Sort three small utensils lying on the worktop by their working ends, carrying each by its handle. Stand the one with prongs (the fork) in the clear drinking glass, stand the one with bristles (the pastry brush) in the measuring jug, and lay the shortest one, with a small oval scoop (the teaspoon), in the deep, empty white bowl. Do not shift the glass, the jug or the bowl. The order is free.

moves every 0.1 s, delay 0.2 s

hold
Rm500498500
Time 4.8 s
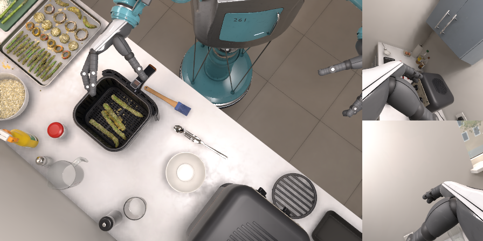C580 R464671300528531409407486467096t515488623i521606624m504606625e428699392 L591679297419526447441475577096t515512623i521394624m504394625e665712349

Ri498500500m500481499
Ri496500500m500456485
Ri495500500m501444462
Rm502458456
Ri498500500m502481468
hold
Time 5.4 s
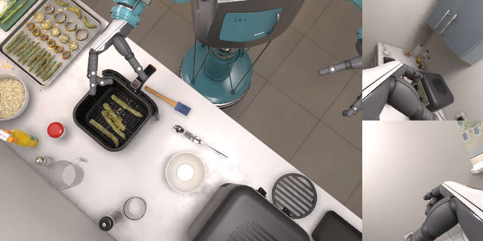C580 R464671300528531409407486467076t515488623i517605624m505553601e428699392 L591679297419526447441475577096t515512623i521394624m504394625e665712349

Rm501498493
Ri499499500m500500495
R498505498501500500500t500506501i499494501
R495513496503501499500t500511501i500489501
R492522493505502498500t500512501i500486498
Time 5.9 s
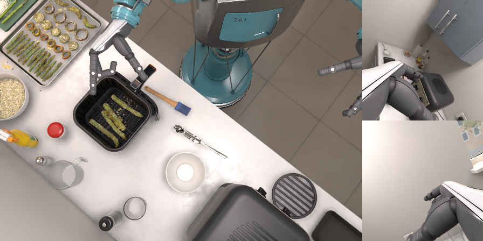C580 R464671300528531409407486467071t515488623i516605624m506543576e428699392 L591679297419526447441475577096t515512623i521394624m504394625e665712349

R490528491507502497500t500511499i500487493
R492524492506501498500t500511494i500487486
R496512496t500513486i501488485
R499503499501500500500t500511484i501489490
Rt500509488i501491496
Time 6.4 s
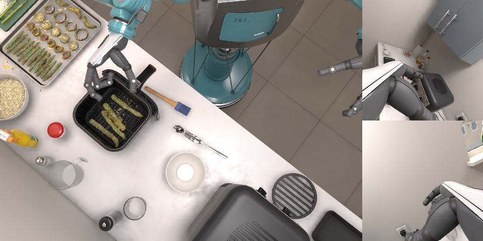C580 R460682297527539412406492468041t515507621i515582615m506544574e426705389 L591679297419526447441475577096t515512623i521394624m504394625e665712349

Rt501510494i500498499
Rt500503498i500497500
Rt501504499
R500502500i500498500
R499507499502501500500t500503500
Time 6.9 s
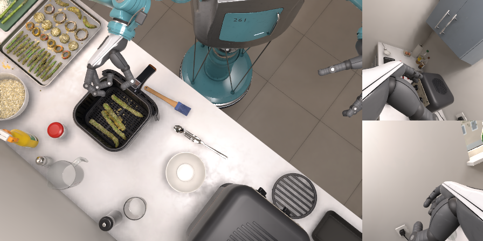C580 R460682297527539412406492468023t516520607i517572608m506544574e426706388 L591679297419526447441475577096t515512623i521394624m504394625e665712349

R497512497503501499500t500499500i501497499
R496517495504501499500t500501500i500499500e499506498
R496522494505501499500e499507498
R496527493507500499500e499509497
R497532492508500498500i500501500e499512495
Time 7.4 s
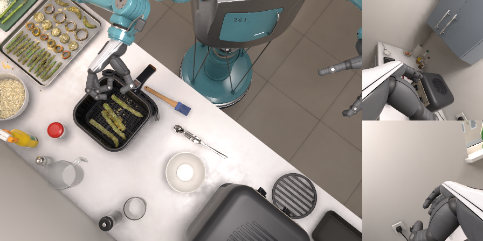C580 R459688295526543414405495469019t517522607i517569608m506544574e426708388 L591679297419526447441475577096t515512623i521394624m504394625e665712349

R498537492509500498500e499514494
R500542492510500499500e499514493
R503545492511499499500e499513492
R507549493512498499500
R511552494513497500500
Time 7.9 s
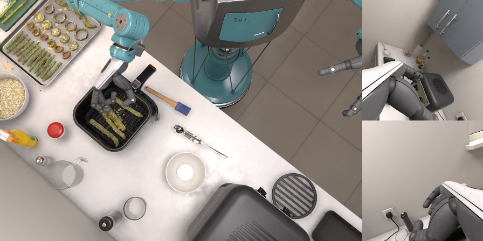C580 R458708291528555421405502468019t517523607i517571608m506544574e425714385 L591679297419526447441475577096t515512623i521394624m504394625e665712349

R515554495514496500500e502523482
R519555496514495501500e503521483
R523554499514494502500e505517482
R527554502515493502500e506517481
R530554504515491503500e508516479
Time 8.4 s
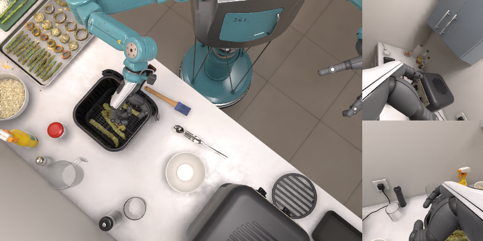C580 R466736289532572439408510463019t517523607i517571608m506544574e426723379 L591679297419526447441475577096t515512623i521394624m504394625e665712349

R532553507514490505500e509514479
R533550510514489506500e510512478
R532547513514489506500e511509478
R531545516513488507500e511508479
R529542518512487509500e513507478
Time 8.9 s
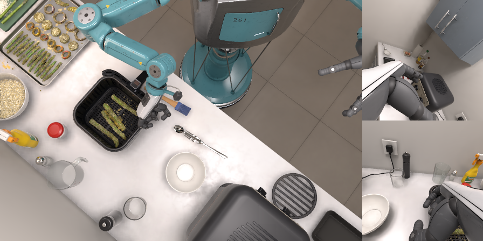C580 R483764294534588466414514451019t517523607i517571608m506544574e431731368 L591679297419526447441475577096t515512623i521394624m504394625e665712349

R526539519512487510500e513504478
R522535521511487510500e513501479
R518532522510488511500e512499480
R513529521509488512500e512498481
R509525520508488512500e513496482
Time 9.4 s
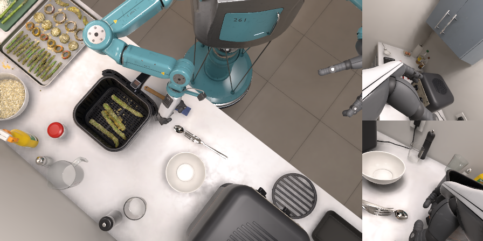C580 R496786305522597492425512435019t517523607i517571608m506544574e437734356 L591679297419526447441475577096t515512623i521394624m504394625e665712349

R505523520507489512500e511496484
R501519518506490512500e511495485
R498516516506490511500e509494488
R496513514505491511500e508494489
R494511512504493510500e508494490
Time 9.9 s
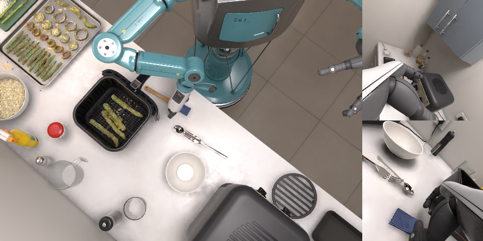C580 R498798316501600507437506422019t517523607i517571608m506544574e444732347 L591679297419526447441475577096t515512623i521394624m504394625e665712349

R493509510503494509500e508493491
R493507508503494508500e507493492
R494505507503495507500e506494493
R495504505502497505500e504497496
R496502503501498504500e503498497
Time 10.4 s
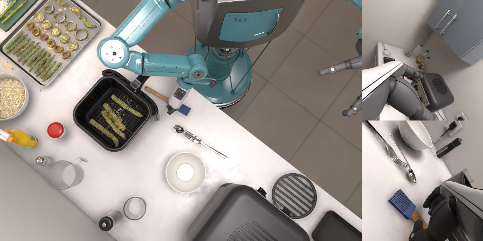C580 R494803321484598512446501416019t517523607i517571608m506544574e448729342 L591679297419526447441475577096t515512623i521394624m504394625e665712349

R497501502e502498498
hold
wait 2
R499501500
R497503500
R496504501
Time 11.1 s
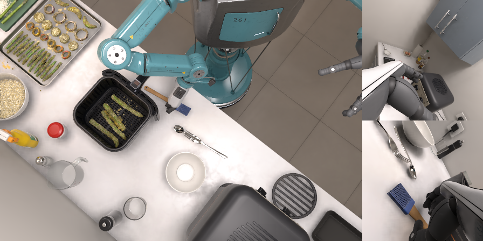C580 R492804323478597513449500414019t517523607i517571608m506544574e449727341 L591679297419526447441475577096t515512623i521394624m504394625e665712349

R496504501
R496504500
R496504500
R496504500
R496504500
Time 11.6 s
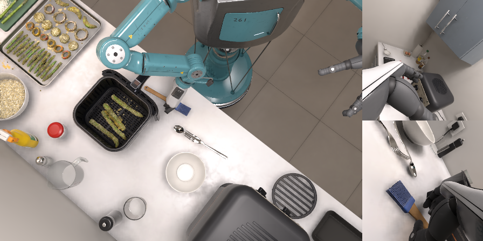C580 R491805323478597513449500414019t517523607i517571608m506544574e448728342 L591679297419526447441475577096t515512623i521394624m504394625e665712349

R495504500
R496505500500501500500
R497505500
R498505500
R499505500
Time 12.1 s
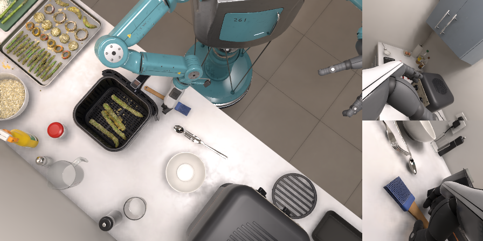C580 R488808323478597513449500414019t517523607i517571608m506544574e447729343 L591679297419526447441475577096t515512623i521394624m504394625e665712349

R500505500
R500504500
R500500500
hold
hold
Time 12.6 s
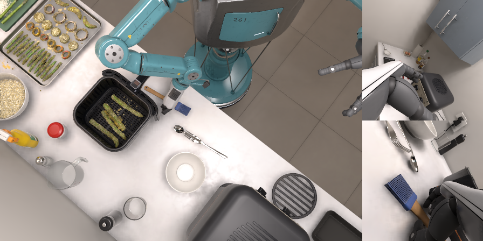C580 R488810323478597513449500414019t517523607i517570607m506544574e447730344 L591679297419526447441475577096t515512623i521394624m504394625e665712349

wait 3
Rt500502500i500498500
Rt501505500i501495500
hold
Ri501495500
Rt500502500i500495500
Ri500495500
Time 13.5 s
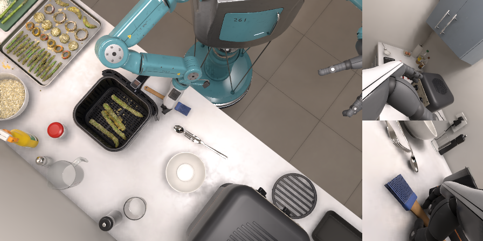C580 R488810323478597513449500414015t517526607i517568608m506544574e446730344 L591679297419526447441475577096t515512623i521394624m504394625e665712349

Rt499497500i500495500
Rt500499500i500499500
Rt500502499i500499499m500500499
Rt501504498i501498498m500500497
R500501500
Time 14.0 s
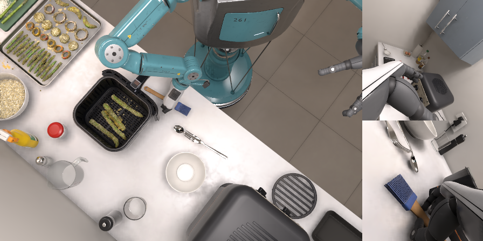C580 R488810323478597513449500414011t517527607i518561608m506544574e446730344 L591679297419526447441475577096t515512623i521394624m504394625e665712349

R500501500t500503499i500496499m500500497
R500501500i500496499m500500497
Rm500500497
Rm500500497
hold
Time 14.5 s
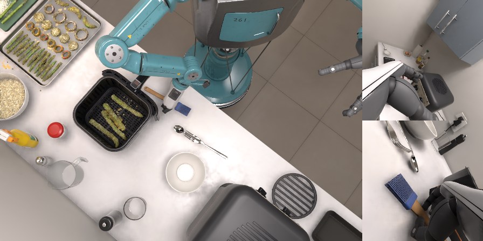C580 R488810323478597513449500414008t517530606i518562607m506544570e447730344 L591679297419526447441475577096t515512623i521394624m504394625e665712349

Rm500500497
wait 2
R503500498m500501498
R508499495
R514498492
R518497490
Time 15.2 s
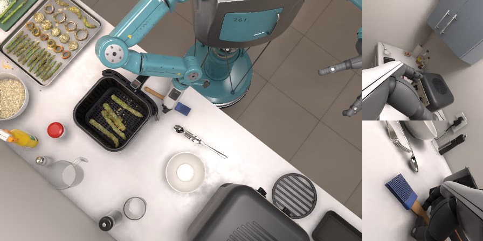C580 R488810323478597513449500414008t517530606i518562608m506544565e447730343 L591679297419526447441475577096t515512623i521394624m504394625e665712349

R523497487
R527498484
R529500483
R528501484e528501482
R524501486
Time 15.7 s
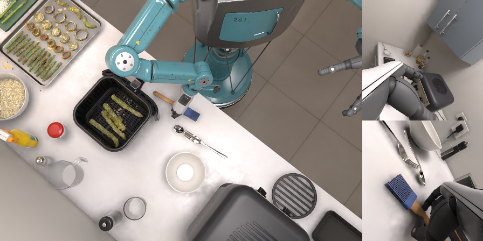C580 R499808317478597513449500414008t517530606i518562608m506545564e456731336 L591679297419526447441475577096t515512623i521394624m504394625e665712349

R520501488
R514502492
R509503495t500501499i501497499
R505502497t500501500i500499500
Rt500499500i500501500
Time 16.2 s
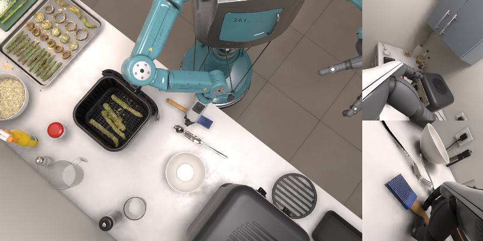C580 R510809310478597513449500414008t517530606i518562608m506545564e467733329 L591679297419526447441475577096t515512623i521394624m504394625e665712349

Rt500498500i500501500
Rt500497500i500502500
Rt500497500i500503500
Rt500495501i499506500m500500502
Rt500497500i499507500m500499505
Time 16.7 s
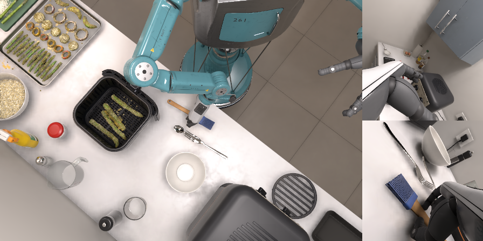C580 R512810309478597513449500414010t517528606i518563608m506545564e469733329 L591679297419526447441475577096t515512623i521394624m504394625e665712349

Ri499506501m500500506
Ri499505501m500500506
R499500500m500500505
R497498501m500499504
R494495503i500501500
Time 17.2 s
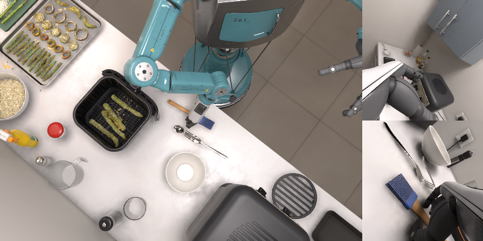C580 R512810309478597513449500414017t517524606i517569607m506544569e469733329 L591679297419526447441475577096t515512623i521394624m504394625e665712349

R489493507499500498500i500498500
R485492509498500496500
R480494512497499495500i501497500
R478497514497499494500i500498500
R479499514497500494500
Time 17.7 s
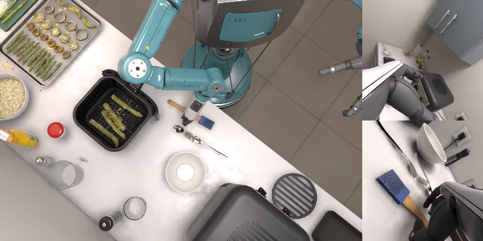C580 R508807311480597512449500414018t517524606i517571608m506543574e463731331 L591679297419526447441475577096t515512623i521394624m504394625e665712349

R482500512497500495500e474496520
R486501509498500497500e482496515
R490502506499500498500
hold
R498501501
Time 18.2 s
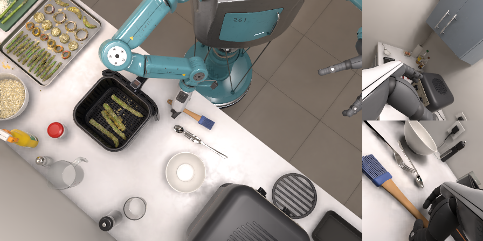C580 R498806318489599506450500414017t517524606i517569608m506543574e449730342 L591679297419526447441475577096t515512623i521394624m504394625e665712349

hold
hold
hold
R500504500
R500509500
R500509500
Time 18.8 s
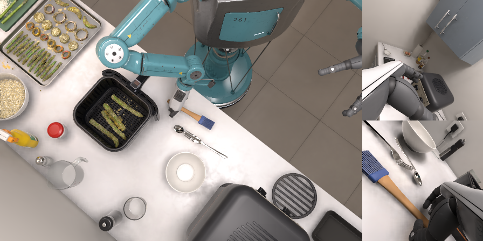C580 R496807319490599506449500414017t517525606i517569608m506543574e447730343 L591679297419526447441475577096t515512623i521394624m504394625e665712349

R500506500
R500503500
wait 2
Rt500504500i500495500
hold
Rt500504500
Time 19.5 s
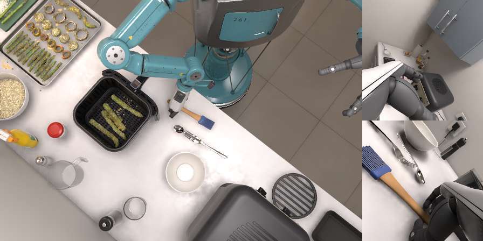C580 R496810318490599506449500414016t517524606i517568607m506543574e448731343 L591679297419526447441475577096t515512623i521394624m504394625e665712349

R501502501t500503500i500501500
hold
Rt500502500
Rt500502500
Rt500502500
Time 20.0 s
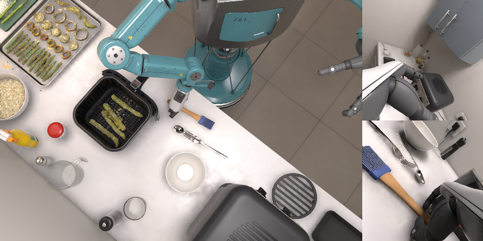C580 R496810318490599506449500414011t517530607i517567607m506543574e448731343 L591679297419526447441475577096t515512623i521394624m504394625e665712349

Rt500502500
hold
Rt500502500
hold
hold
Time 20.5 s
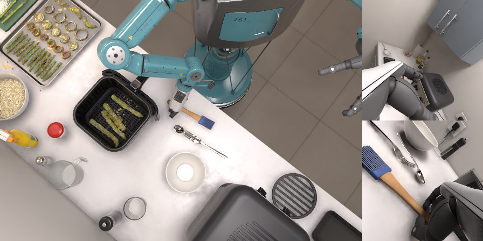C580 R496810318490599506449500414008t517532607i517568607m506543574e448732343 L591679297419526447441475577096t515512623i521394624m504394625e665712349

Rt500501500
Rt500498499
Rt500500499i500497500m500500498
Rm500500497
Rt501501499m500500497
Rt501501499m500500497
Ri500497499m500500497
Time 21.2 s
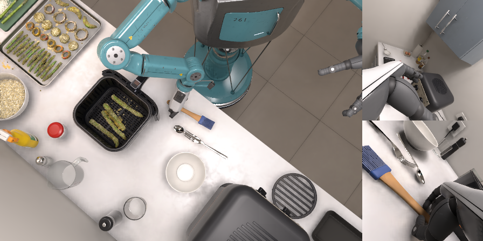C580 R496810318490599506449500414007t517533606i517567607m506543572e448732343 L591679297419526447441475577096t515512623i521394624m504394625e665712349

Rt500501500m500500497
R500500500500500500500m500500497
Rm500500497
Rt500501500m500500497
Ri500499500m500501498
Rt500501500
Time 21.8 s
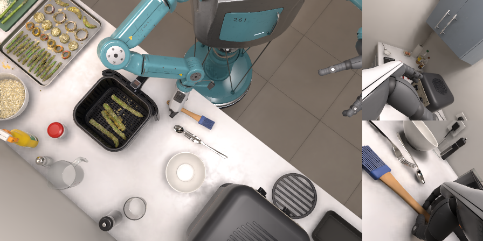C580 R496810318490599506449500414005t518534605i518564606m506543567e448732343 L591679297419526447441475577096t515512623i521394624m504394625e665712349

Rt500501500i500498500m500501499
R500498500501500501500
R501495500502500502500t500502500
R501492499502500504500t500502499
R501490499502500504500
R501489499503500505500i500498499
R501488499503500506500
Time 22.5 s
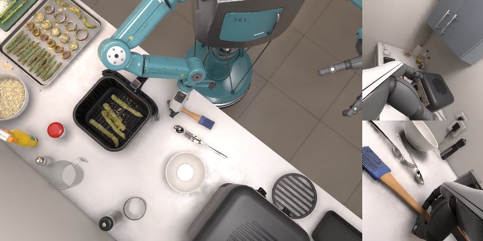C580 R496808318487599508449500414005t518535606i518564607m506545564e449731342 L591679297419526447441475577096t515512623i521394624m504394625e665712349

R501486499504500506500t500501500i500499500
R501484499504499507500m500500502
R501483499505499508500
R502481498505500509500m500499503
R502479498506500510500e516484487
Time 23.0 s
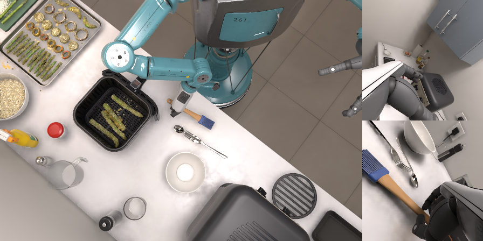C580 R496801318477596513450500414004t518535606i518563607m506545565e452728338 L591679297419526447441475577096t515512623i521394624m504394625e665712349

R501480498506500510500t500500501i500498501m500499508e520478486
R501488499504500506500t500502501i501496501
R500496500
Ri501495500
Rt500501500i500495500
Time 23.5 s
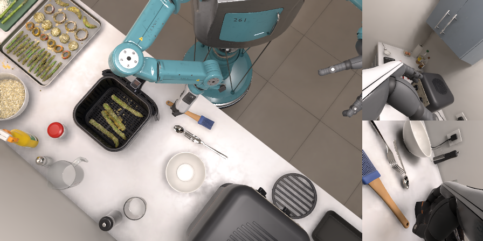C580 R496792318463590522450500413001t518536606i518561608m506543572e460720333 L591679297419526447441475577096t515512623i521394624m504394625e665712349

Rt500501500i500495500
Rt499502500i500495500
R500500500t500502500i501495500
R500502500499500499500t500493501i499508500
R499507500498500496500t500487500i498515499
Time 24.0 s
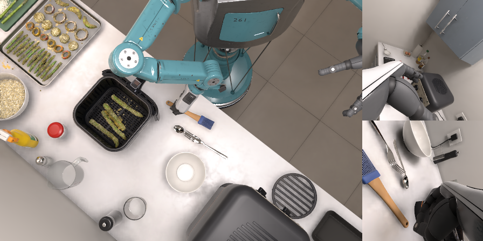C580 R496792318463590522450500413000t518538607i519554608m506543574e460720333 L591679297419526447441475577096t515512623i521394624m504394625e665712349

R498511501496500493500t499487500i498515500
R498513502495499491500
R498514502493499489500
R497516502492500487500
R497517502493500487500
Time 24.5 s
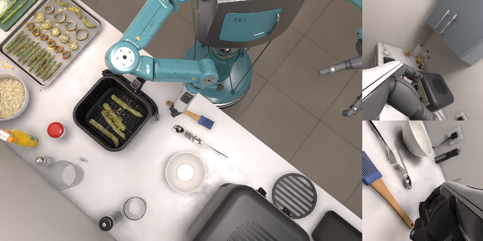C580 R496796318471594517450500413014t517526607i517568608m506543574e455722335 L591679297419526447441475577096t515512623i521394624m504394625e665712349

R498517502494499489500
R499515501495499492500
R499514501
R499511500
hold
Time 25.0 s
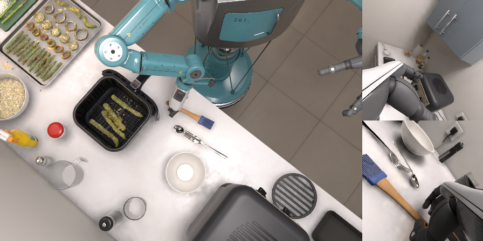C580 R496804318490599506451500413016t517525607i517568608m506543574e446727343 L591679297419526447441475577096t515512623i521394624m504394625e665712349

hold
hold
R500501500
R500502499
R499503498e502498498
R499503499
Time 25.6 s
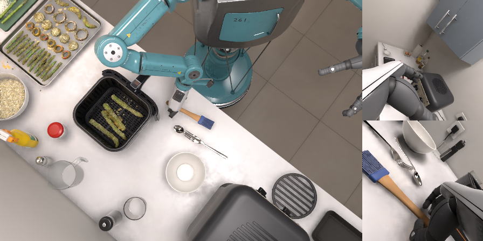C580 R496807318491599505451500413016t517525607i517568608m506543574e446729344 L591679297419526447441475577096t515512623i521394624m504394625e665712349

R500504500
R500505500
R500505500
R500505500
R500504500i500501500
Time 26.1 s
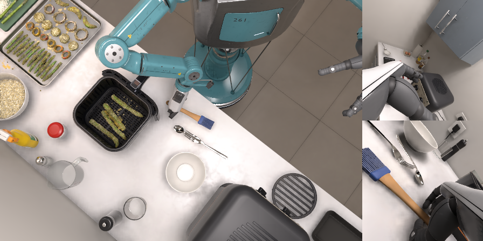C580 R495809318491599505451500413016t517525607i517568608m506543574e447729343 L591679297419526447441475577096t515512623i521394624m504394625e665712349

R500499500
hold
hold
hold
hold
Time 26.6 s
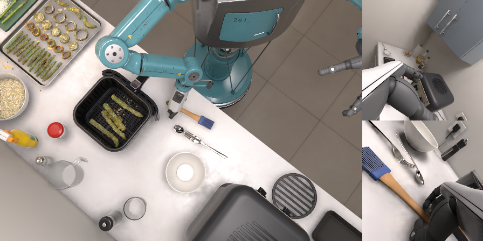C580 R495810318491599505451500413016t517525607i517569608m506543574e447729343 L591679297419526447441475577096t515512623i521394624m504394625e665712349

hold
Rt501505500i501495500
hold
Ri500495500
Ri500495500
Rt500501500i500495500
Rt500501500i501495500
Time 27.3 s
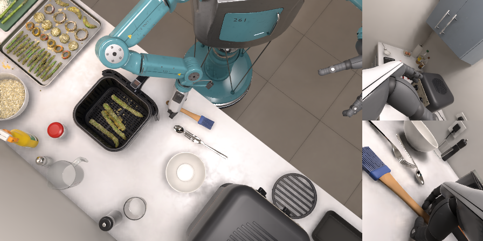C580 R495810318491599505451500413010t518529607i518565608m506543574e447729343 L591679297419526447441475577096t515512623i521394624m504394625e665712349

Rt500503500i501495500
Rt500499499i500499499
Rt500501498i500498498m500500499
R500501501t500502498i500497498m500500497
Rt500504499
Rm500500497
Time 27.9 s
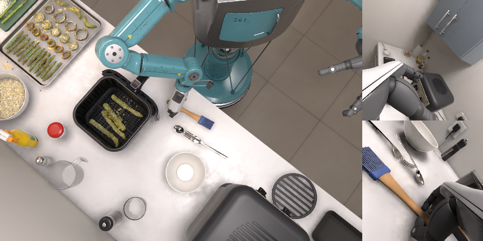C580 R495810318491599505451500413006t518530606i518559608m506543574e447729343 L591679297419526447441475577096t515512623i521394624m504394625e665712349

Ri501496498m500500497
R500501499m500500497
Rm500500497
hold
Rm500500497
hold
